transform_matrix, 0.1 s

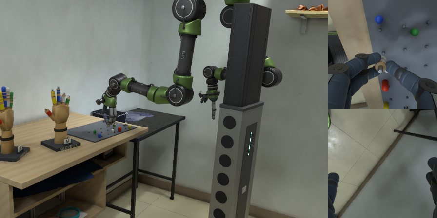R 208 -270 134, 33 -37 -87, 76 -44 48, 126, tips 0 -75 146, 12 74 147, -12 74 147. L 504 273 84, 1 1 -100, 99 -13 0, 5, tips 0 12 144, 12 -10 146, -12 -10 146. Base. Camera -730 1457 552, 58 -79 -22, -79 -60 7
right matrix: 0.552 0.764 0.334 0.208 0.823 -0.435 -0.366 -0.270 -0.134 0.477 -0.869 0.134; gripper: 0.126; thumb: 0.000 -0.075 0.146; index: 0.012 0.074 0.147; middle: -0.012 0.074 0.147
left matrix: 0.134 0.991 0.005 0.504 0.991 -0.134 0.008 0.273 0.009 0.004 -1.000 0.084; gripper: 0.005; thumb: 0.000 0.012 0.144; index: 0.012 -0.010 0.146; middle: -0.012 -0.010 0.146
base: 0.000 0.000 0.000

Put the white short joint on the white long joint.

right matrix: 0.552 0.764 0.333 0.208 0.823 -0.435 -0.366 -0.270 -0.134 0.476 -0.869 0.134
left matrix: 0.056 0.998 -0.004 0.512 0.998 -0.055 0.033 0.316 0.033 -0.006 -0.999 0.146; gripper: 0.000; thumb: 0.000 0.000 0.139; index: 0.012 0.000 0.142; middle: -0.012 -0.001 0.143
